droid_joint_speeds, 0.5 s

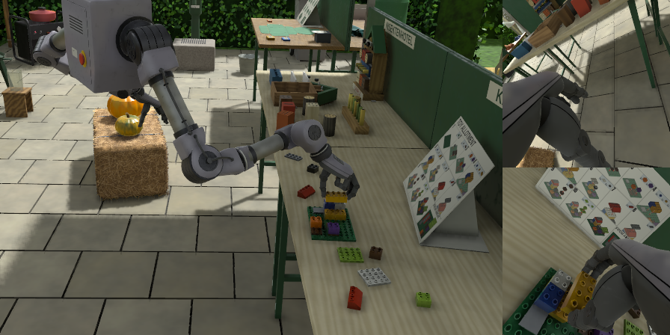R joints 6 32 96 11 -71 37, 502 -509 88, 0 0 -100, 84 -54 0, 57, tips 15 10 124, 24 83 125, 5 82 125, -12 42 56, -28 40 51. L joints -39 59 111 24 -30 37, 342 484 25, 0 0 -100, -100 0 0, 96, tips 15 12 123, 26 -105 124, 5 -106 125, -16 -106 122, -40 -102 103. Torso joints 490. Base. Camera -543 -1598 819, 51 76 -40, 84 -54 4

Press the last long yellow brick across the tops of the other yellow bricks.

[-0.01, 0.01, 0.01, 0.00, 0.00, 0.01, 0.55, 0.000, 0.000, 0.000, 0.000, 0.000, 0.000, 0.000, 0.000, 0.000, 0.000, 0.000, 0.000, 0.000, 0.000, 0.000, -0.02, 0.01, 0.00, -0.02, 0.02, 0.03, 0.00, 0.000, 0.000, 0.000, 0.000, 0.000, 0.000, 0.000, 0.000, 0.000, 0.000, 0.000, 0.000, 0.000, 0.000, 0.000, 0.000, 0.004, -0.001, 0.000]
